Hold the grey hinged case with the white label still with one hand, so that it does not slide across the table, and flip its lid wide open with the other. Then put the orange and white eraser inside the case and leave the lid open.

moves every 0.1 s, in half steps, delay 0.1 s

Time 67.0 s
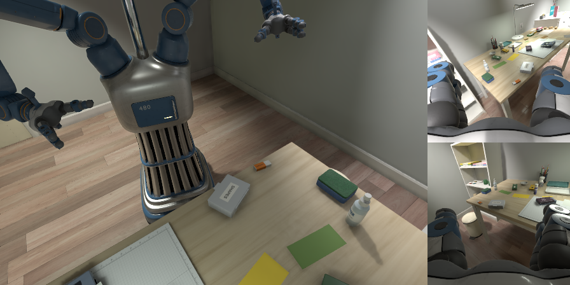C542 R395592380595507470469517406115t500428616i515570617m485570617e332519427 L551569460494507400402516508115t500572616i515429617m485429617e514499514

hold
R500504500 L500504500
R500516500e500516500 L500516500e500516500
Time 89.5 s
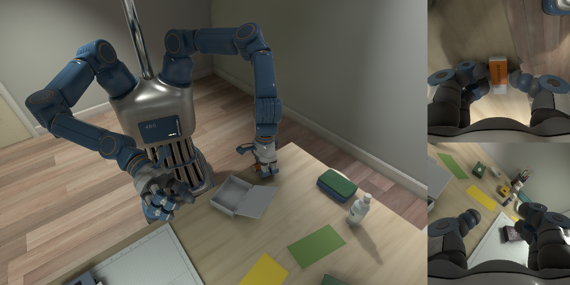C542 R473614326575526439460444427050t500463616i515536618m485535618e367595401 L532650385501600498471502596026t500525607i515476609m485477609e526574460

Lt500496501i500505500m500505500
Lt500496501i500505500m500505500
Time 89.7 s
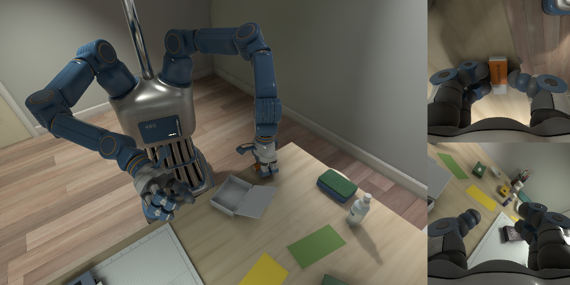C542 R473614326575526439460445427050t500463616i515536618m485535618e367595401 L532650385501600498471502596021t500523607i515479609m485479610e526574460

Lt500499501i500505500m500505500
Lt500499499i500501499m500501499
Lt500498498i500502498m500502498
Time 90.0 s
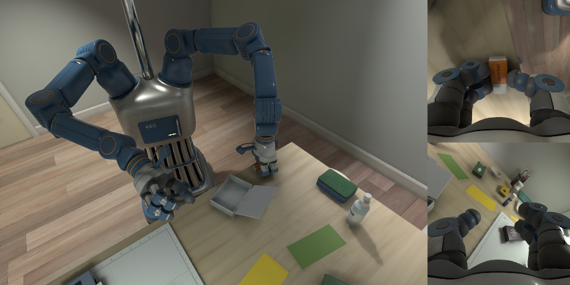C542 R473614326575526439460444427050t500463616i515536618m485535618e367595401 L532650385501600498471502596018t500521608i515481610m485481610e526574460

Lt500497498
Lt500496498i500503498m500503498
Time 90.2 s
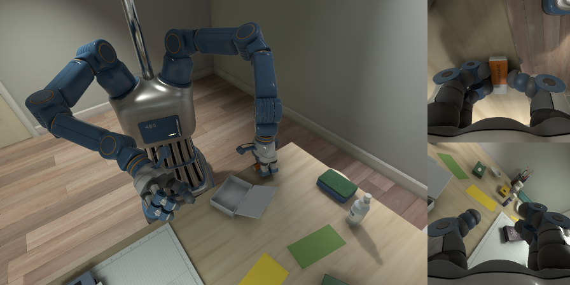C542 R473614326575526439460445427050t500463616i515536618m485535618e367595401 L532650385501600498471502596018t500521607i515481610m485481610e526574460

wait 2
L500500500
L500496500
L500492500
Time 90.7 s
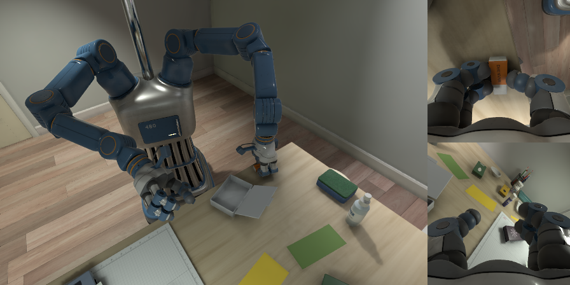C542 R473614326575526439460445427050t500463616i515536618m485535618e367595401 L532650385501600498471502596017t500521607i515481609m485481609e526574460

L500490500
L500488500
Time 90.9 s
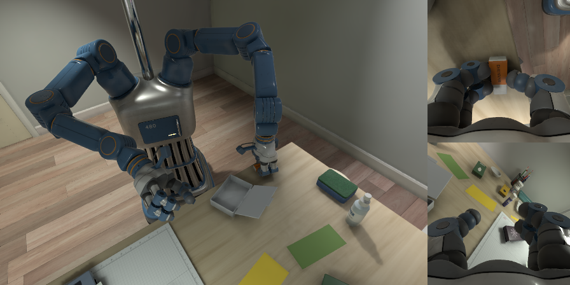C542 R473614326575526439460445427050t500463616i515536618m485535618e367595401 L532650384501600498471502596017t500521607i515481609m485481609e526574460

L500488500
L500488500
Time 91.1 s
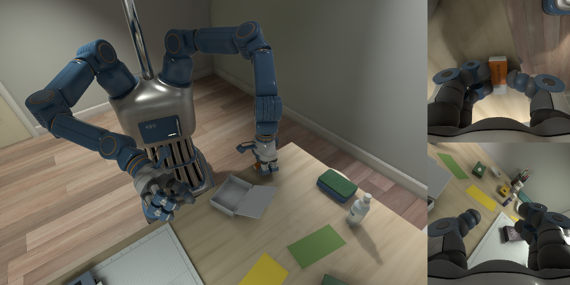C542 R473614326575526439460445427050t500463616i515536618m485535618e367595401 L532648384501600498471503596017t500521607i515481609m485481609e526573460

L500488500
L500490500
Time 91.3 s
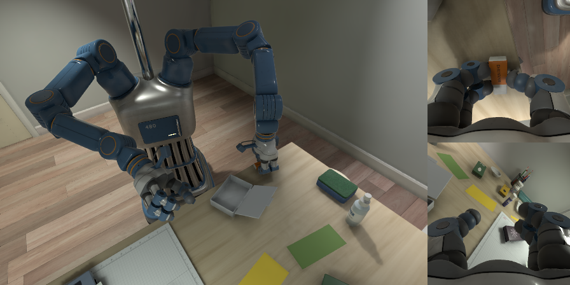C542 R473614326575526439460445427050t500463616i515536618m485535618e367595401 L532647384501600498471503596017t500521607i515481609m485481609e526573460

hold
hold
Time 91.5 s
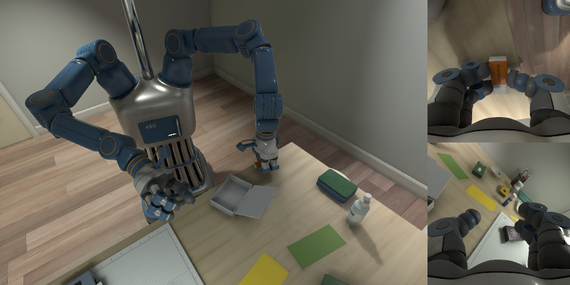C542 R473614326575526439460445427050t500463616i515536618m485535618e367595401 L532647384501600498471503596017t500521607i515481609m485481609e526572460

hold
L496496499500494500500
L493492494500486500500
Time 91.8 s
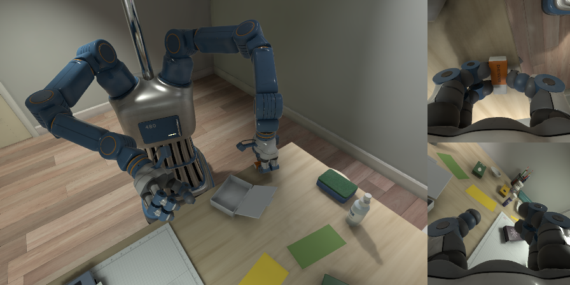C542 R473614326575526439460445427050t500463616i515536618m485535618e367595401 L532647384501600498471503596017t500521607i515481609m485481609e526572460

L492488490500478500500
L490484488500472500500
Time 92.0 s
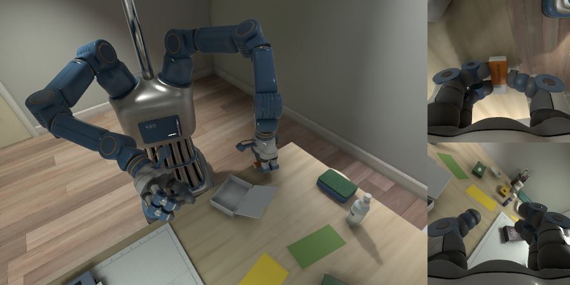C542 R473614326575526439460445427050t500463616i515536618m485535618e367595401 L531646384501600498466503594017t500521607i515481609m485481609e526572460

L487482485500466500500
L485482483500464500500
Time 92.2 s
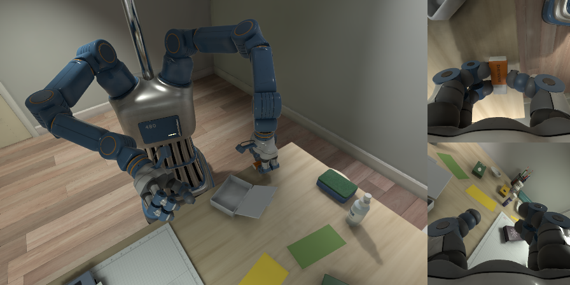C542 R473614326575526439460445427050t500463616i515536618m485535618e367595401 L530644382501600498453502588017t500521607i515481609m485481609e524571458

L485486483500464500500
L483486482500464500500
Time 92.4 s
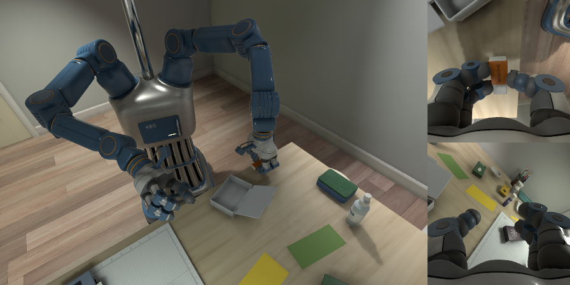C542 R473614326575526439460445427050t500463616i515536618m485535618e367595401 L529642380502600498444502583017t500521607i515481609m485481609e523570457

L483488482500464500500
L483490482498464500500
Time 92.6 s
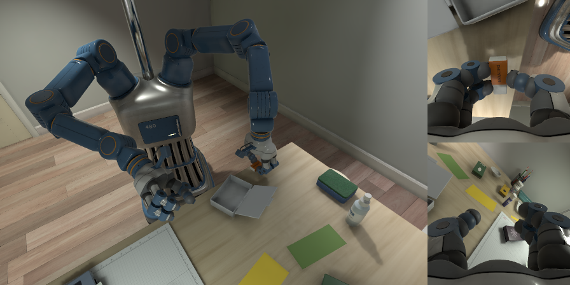C542 R473614326575526439460445427050t500463616i515536618m485535618e367595401 L527641378502600499433502575017t500521607i515481609m485481609e521570455

L481492482498464500500
L482492480500464500500
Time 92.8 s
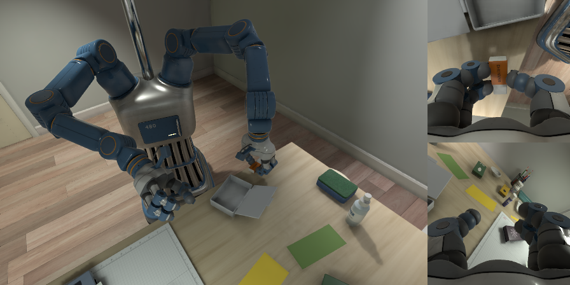C542 R473614326575526439460445427050t500463616i515536618m485535618e367595401 L525640376502600498424503565017t500521607i515481609m485481609e519570453

L480494480500464500500
L479496481500464500500
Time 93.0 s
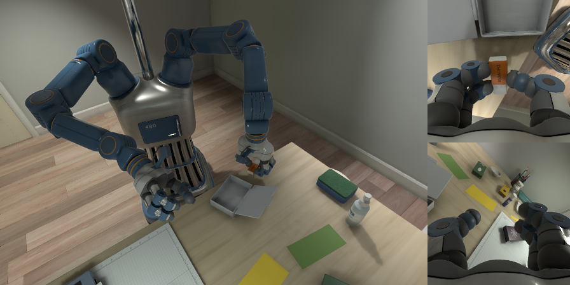C542 R473614326575526439460445427050t500463616i515536618m485535618e367595401 L523639374502600498416503554017t500521607i515481609m485481609e517570451

L479496481500464500500
L479498481500464500500
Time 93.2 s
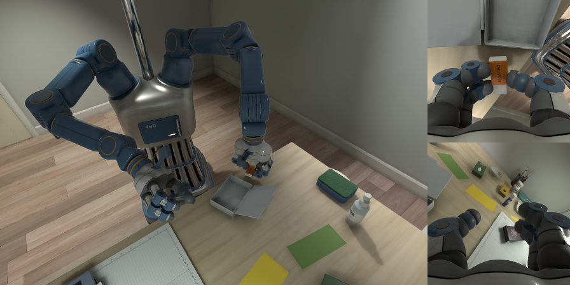C542 R473614326575526439460445427050t500463616i515536618m485535618e367595401 L521639372502600499409503541017t500521607i515481609m485481609e515570448

L480500480500464500500
L479500481500464500500
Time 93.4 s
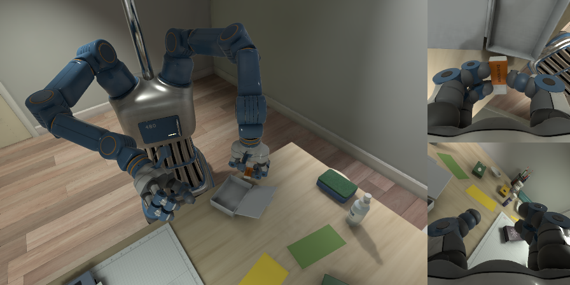C542 R473614326575526439460445427050t500463616i515536618m485535618e367595401 L519639370502600499404503528017t500521607i515481609m485481609e513570446

L479498481500464500500
L478498479500464500500
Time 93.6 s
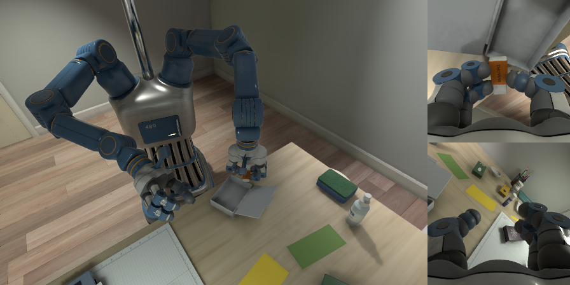C542 R473614326575526439460445427050t500463616i515536618m485535618e367595401 L516639368502600500401502515017t500521607i515481609m485481609e510571444

L478500479500464500500
L478500479500464500500
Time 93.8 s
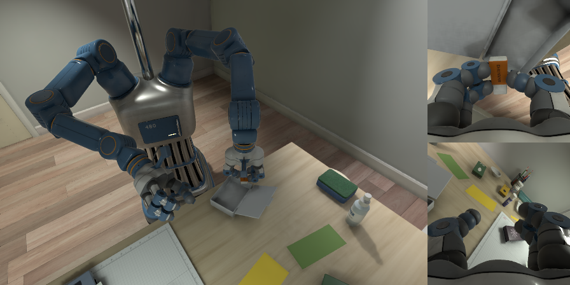C542 R473614326575526439460445427050t500463616i515536618m485535618e367595401 L514639365502600500400502501017t500521607i515481609m485481609e507572441

L478500479500464500500
L480500480498464500500
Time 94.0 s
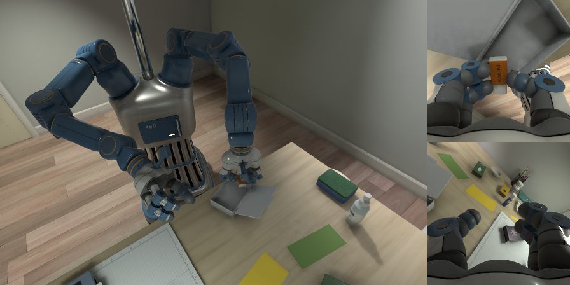C542 R473614326575526439460445427050t500463616i515536618m485535618e367595401 L511639362502600501401502484017t500521607i515481609m485481609e502575438

L479504481498466500500
L481504482500466500500
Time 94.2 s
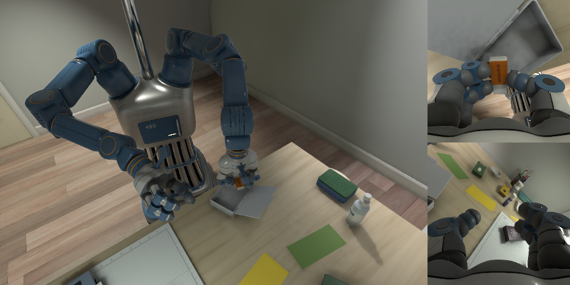C542 R473614326575526439460445427050t500463616i515536618m485535618e367595401 L509639360502600500405502470017t500521607i515481609m485481609e500576436

L483504482500466498500
L485504485500470498500
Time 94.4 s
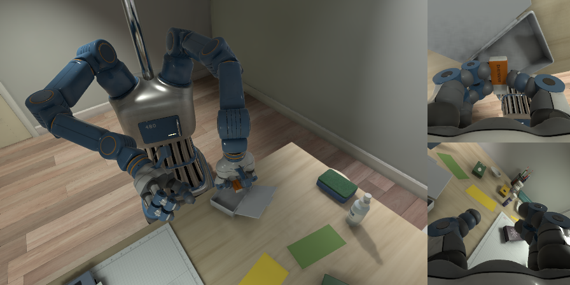C542 R473614326575526439460444427050t500463616i515536618m485535618e367595401 L507640358502600501408502461017t500521607i515481609m485481609e497577435

L488504489500478500500
L491502492500484500500
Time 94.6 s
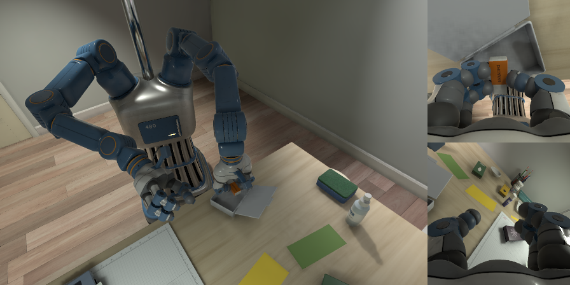C542 R473614326575526439460445427050t500463616i515536618m485535618e367595401 L506640357503600501413503450017t500521607i515481609m485481609e494579432

L497500495
L498500500500498500500
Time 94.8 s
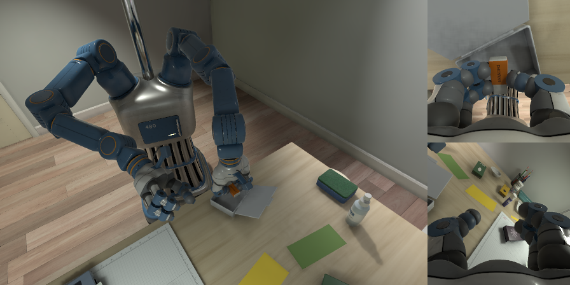C542 R473614326575526439460445427050t500463616i515536618m485535618e367595401 L505641356502600502417503445017t500521607i515481609m485481609e491581431

hold
hold
L502506500500494500500
